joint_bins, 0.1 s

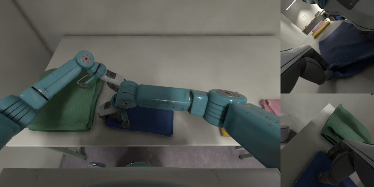R joints 57 4 -86 88 50 -59 2, 352 123 817, -2 -11 -99, 16 98 -11, 40, tips 15 21 123, 21 75 125, 4 77 125. L joints 51 26 -53 71 91 -70 -73, 486 95 835, -1 -14 -99, 10 98 -14, 0, tips 16 -43 122, 16 -58 125, 4 -55 124. Torso joints 333. Base. Head 0 57. Camera 129 0 1375, 54 0 -84, 0 -100 0

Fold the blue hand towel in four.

128 128 128 129 128 128 128 19 129 137 125 128 122 126 128 123 127 128 128 128 128 128 128 128 0 128 128 128 128 128 128 128 128 128 128 128 128 128 128 128
